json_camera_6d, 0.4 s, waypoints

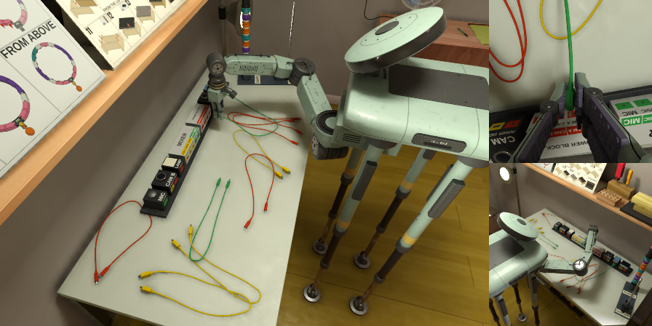R -111 -219 1395, 0 68 74, -42 67 -61, 10. Base. Camera 984, -1 -68 -73
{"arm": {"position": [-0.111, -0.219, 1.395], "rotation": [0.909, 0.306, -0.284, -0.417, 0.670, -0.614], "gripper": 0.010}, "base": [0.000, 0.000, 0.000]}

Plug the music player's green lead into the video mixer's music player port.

{"arm": {"position": [-0.156, -0.129, 1.355], "rotation": [0.972, 0.170, -0.159, -0.233, 0.715, -0.659], "gripper": 0.000}, "base": [0.000, 0.000, 0.000]}
